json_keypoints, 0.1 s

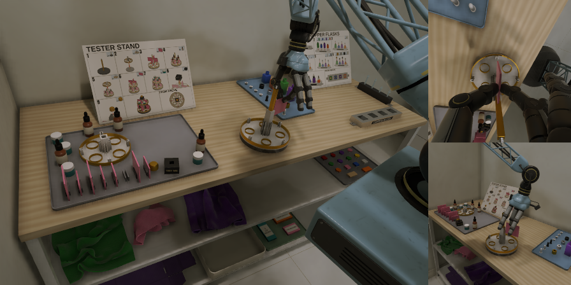R 649 -269 174, -12 17 -98, -99 -7 10, 0, tips 0 -13 175, 30 99 175, 0 9 178, -30 99 175. Camera 40 601 684, 60 -53 -60, -60 -79 10
{"arm": {"points": [663.4, -289.3, 291.5, 659.4, -268.0, 173.0, 639.6, -269.5, 175.1], "thumb": [0.0, -12.9, 175.1], "index": [30.3, 99.4, 174.8], "middle": [0.0, 8.8, 177.7], "ring": [-30.3, 99.4, 174.8]}}

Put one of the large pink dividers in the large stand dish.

{"arm": {"points": [663.2, -284.0, 285.3, 658.4, -263.5, 166.8, 638.6, -264.9, 169.0], "thumb": [0.0, -2.9, 171.0], "index": [30.3, 99.3, 174.9], "middle": [0.0, -7.3, 170.4], "ring": [-30.3, 99.2, 175.0]}}
